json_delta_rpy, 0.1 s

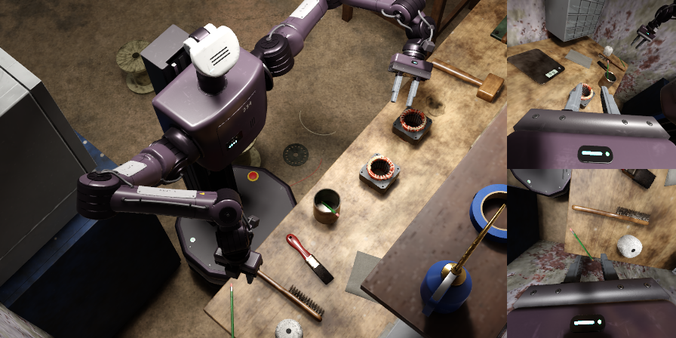R 409 -308 194, 9 -10 -99, 94 32 6, 34. L 432 353 254, 34 -84 -42, -83 -48 28, 34. Camera 855 -575 1698, -37 30 -88, 75 66 -9

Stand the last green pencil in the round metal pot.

{"right": {"position": {"x": -6.9, "y": -6.7, "z": -17.8}, "rotation": {"roll": -1.5, "pitch": -0.5, "yaw": 3.6}}, "left": {"position": {"x": -0.2, "y": -0.1, "z": -0.4}, "rotation": {"roll": -0.3, "pitch": 0.0, "yaw": 0.0}}}
